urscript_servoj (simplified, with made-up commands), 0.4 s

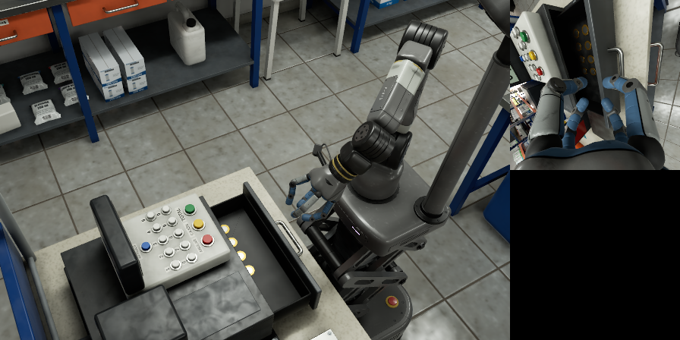R joints -32 -19 130 -37 46 -69, 334 81 147, 60 -14 -79, -39 81 -44, 34, tips 0 -24 123, 24 0 123, 0 23 123, -23 0 123. Torso joints 192. Camera 776 613 1091, -33 -55 -77, -87 48 3
servoj([-0.5628, -0.3246, 2.2731, -0.6529, 0.8014, -1.2000])
rq_move(186)
set_thumb([0.000, -0.024, 0.123])
set_index([0.024, 0.000, 0.123])
set_middle([0.000, 0.023, 0.123])
set_ring([-0.023, 0.000, 0.123])
set_torso([0.192])

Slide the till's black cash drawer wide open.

servoj([-0.7520, -0.3234, 2.4841, -0.8561, 0.7888, -0.9668])
rq_move(184)
set_middle([0.000, 0.024, 0.123])
set_ring([-0.024, 0.000, 0.123])
